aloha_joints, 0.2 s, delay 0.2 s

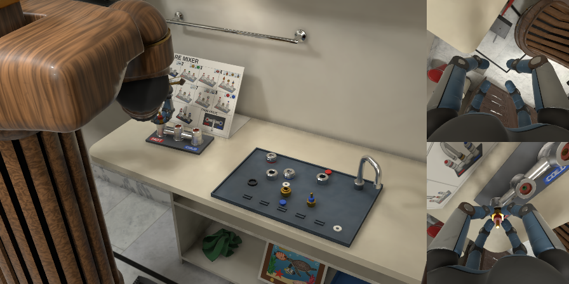R joints -38 52 18 45 -14 -95 -149, 761 170 96, 0 0 -100, -100 9 0, 30, tips 0 -25 179, 24 0 179, 0 24 179, -25 0 179. L joints 76 77 -96 142 77 -97 140, 436 300 275, 0 0 -100, -26 -96 0, 60, tips 0 40 179, 39 0 179, 0 -40 179, -40 0 179. Torso joints 409. Base. Camera -692 -786 1067, 75 37 -54, 40 -91 -6
[1.330, 1.341, -1.672, 2.476, 1.341, -1.691, 2.448, 0.31, 0.000, 0.040, 0.179, 0.039, 0.000, 0.179, 0.000, -0.040, 0.179, -0.040, 0.000, 0.179, -0.659, 0.909, 0.309, 0.782, -0.242, -1.658, -2.609, 0.15, 0.000, -0.025, 0.179, 0.024, 0.000, 0.179, 0.000, 0.024, 0.179, -0.025, 0.000, 0.179, 0.409, 0.000, 0.000, 0.000]

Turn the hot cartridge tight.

[1.330, 1.341, -1.672, 2.476, 1.341, -1.691, 2.447, 0.31, 0.000, 0.040, 0.179, 0.040, 0.000, 0.179, 0.000, -0.040, 0.179, -0.040, 0.000, 0.179, -0.658, 0.909, 0.309, 0.781, -0.242, -1.658, -2.609, 0.05, 0.000, -0.017, 0.176, 0.010, 0.000, 0.174, 0.000, 0.012, 0.174, -0.013, 0.000, 0.174, 0.409, 0.000, 0.000, 0.000]
